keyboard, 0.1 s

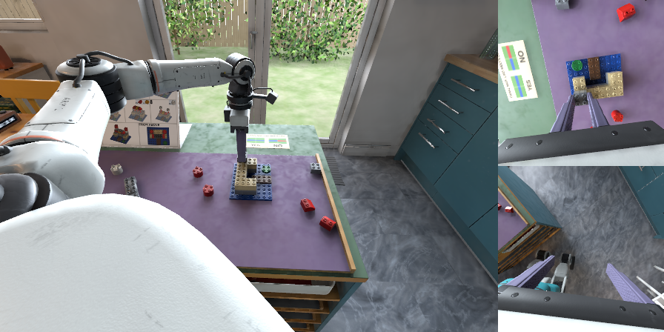R 396 156 -90, 0 100 0, 67 0 -74, 128. L -22 421 543, 0 100 0, -4 0 -100, 30. Base. Head 48 41. Camera 504, 0 66 76, 100 0 0

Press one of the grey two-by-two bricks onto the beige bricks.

L> f4 x29
